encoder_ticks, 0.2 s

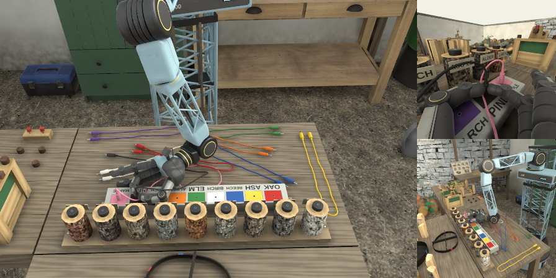R joints 26 88 17 100 38 -100 82, 689 -319 863, 47 -87 -11, -88 -47 -2, 3, tips 0 -15 158, 30 101 174, 0 11 161, -30 101 174. Torso joints 717. Camera 1418 -291 1751, -70 19 -69, 28 96 -1
2338,3044,2238,3184,2476,916,2983,3,0,-15,158,30,101,174,0,11,161,-30,101,174,717

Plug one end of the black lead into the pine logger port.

2334,3044,2235,3181,2481,913,2984,0,0,4,144,30,101,174,0,-22,135,-30,107,170,716
